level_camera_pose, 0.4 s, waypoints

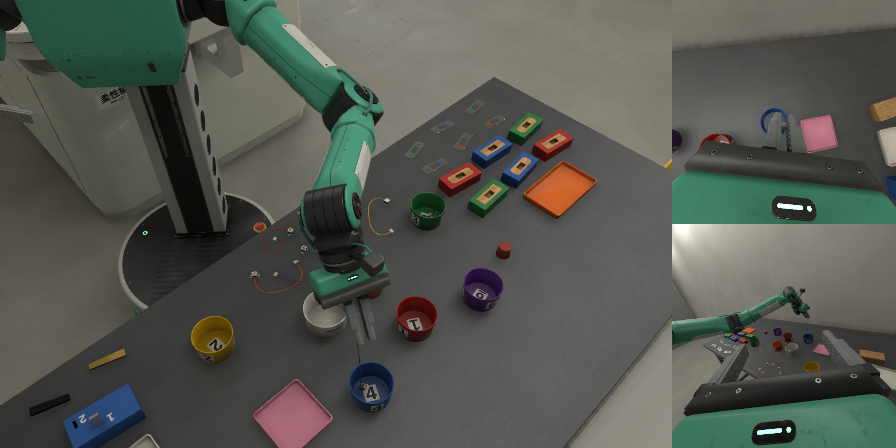R -532 596 686, 98 7 -18, -18 -1 -98, 110. L 33 794 445, 24 82 -52, -92 2 -39, 9. Camera 1010, -1 76 65, 100 1 0
R367649421598507482482499402110 L508698361524582448408502461009

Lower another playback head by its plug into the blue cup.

L513706353523582448408501461000
